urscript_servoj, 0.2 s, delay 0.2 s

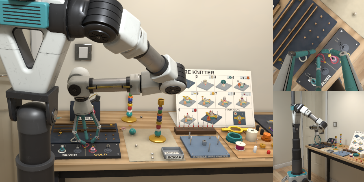R joints 48 38 -101 128 33 -91 -108, 345 -89 29, 14 -10 -99, -90 -42 -8, 25, tips 0 -19 199, 17 10 200, -16 9 199. Torso joints 521. Base. Camera -911 -409 720, 94 9 -33, 12 -99 7
servoj([0.8401, 0.6669, -1.7709, 2.2364, 0.5816, -1.5800, -1.8798])
rq_move(218)
set_thumb([0.000, -0.019, 0.199])
set_index([0.017, 0.010, 0.200])
set_middle([-0.016, 0.009, 0.199])
set_torso([0.521])
set_base([0.000, 0.000, 0.0000])

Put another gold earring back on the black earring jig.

servoj([0.8589, 0.6612, -1.7549, 2.2666, 0.6102, -1.6135, -1.8710])
set_index([0.017, 0.010, 0.199])
set_middle([-0.017, 0.009, 0.199])
set_base([0.000, 0.000, 0.0002])
